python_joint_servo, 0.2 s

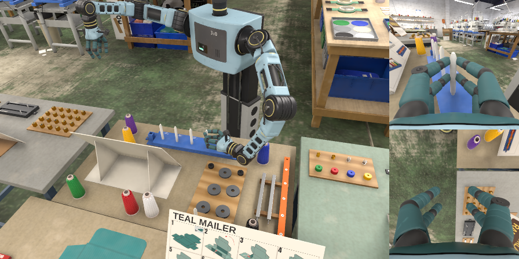R joints 115 80 -98 90 94 -106 -21, 435 -480 410, 0 0 -100, 86 51 0, 49, tips 19 -33 131, 19 33 131, -19 33 131, -19 -33 131. L joints 51 51 -131 85 -147 -65 -87, 264 112 97, 9 -100 -1, -100 -9 1, 6, tips 19 9 131, 19 -13 131, -19 -13 131, -19 9 131. Torso joints 830. Base. Camera 939 844 968, -49 -60 -64, -74 67 -7
right.servo_j([2.001, 1.397, -1.716, 1.563, 1.642, -1.847, -0.365])
right.gripper.move(0.049)
right.move_thumb(0.019, -0.033, 0.131)
right.move_index(0.019, 0.033, 0.131)
right.move_middle(-0.019, 0.033, 0.131)
right.move_ring(-0.019, -0.033, 0.131)
left.servo_j([0.891, 0.886, -2.292, 1.490, -2.573, -1.131, -1.520])
left.gripper.move(0.006)
left.move_thumb(0.019, 0.009, 0.131)
left.move_index(0.019, -0.013, 0.131)
left.move_middle(-0.019, -0.013, 0.131)
left.move_ring(-0.019, 0.009, 0.131)
torso.move(0.830)
base.move(0.000, 0.000, 0.000)

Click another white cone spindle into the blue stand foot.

right.servo_j([2.002, 1.397, -1.716, 1.564, 1.642, -1.847, -0.364])
left.servo_j([0.875, 0.871, -2.288, 1.463, -2.569, -1.139, -1.522])
left.gripper.move(0.000)
left.move_thumb(0.019, -0.012, 0.119)
left.move_index(0.019, 0.023, 0.107)
left.move_middle(-0.019, 0.022, 0.106)
left.move_ring(-0.019, -0.024, 0.108)
